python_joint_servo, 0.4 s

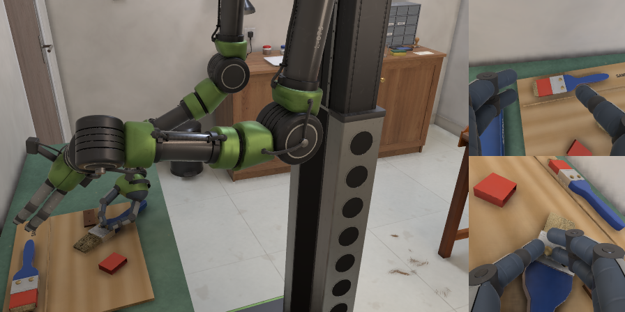R joints 1 -3 68 54 -75 -22, 484 -56 42, 65 61 -46, 76 -50 41, 4, tips 0 -11 145, 12 9 146, -12 11 147. L joints 5 2 102 53 -81 56, 607 146 243, 68 -18 -71, -26 -97 0, 61, tips 0 39 146, 12 -39 147, -12 -39 147. Torso joints 828. Base. Camera 472 885 677, -30 -84 -45, -94 34 -1
right.servo_j([0.021, -0.053, 1.187, 0.950, -1.317, -0.390])
right.gripper.move(0.004)
right.move_thumb(0.000, -0.011, 0.145)
right.move_index(0.012, 0.009, 0.146)
right.move_middle(-0.012, 0.011, 0.147)
left.servo_j([0.086, 0.033, 1.781, 0.923, -1.416, 0.969])
left.gripper.move(0.061)
left.move_thumb(0.000, 0.039, 0.146)
left.move_index(0.012, -0.039, 0.147)
left.move_middle(-0.012, -0.039, 0.147)
torso.move(0.828)
base.move(0.000, 0.000, 0.000)

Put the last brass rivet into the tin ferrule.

right.servo_j([0.021, -0.053, 1.188, 0.949, -1.318, -0.389])
right.gripper.move(0.006)
right.move_thumb(0.000, -0.013, 0.145)
right.move_index(0.012, 0.011, 0.146)
right.move_middle(-0.012, 0.013, 0.147)
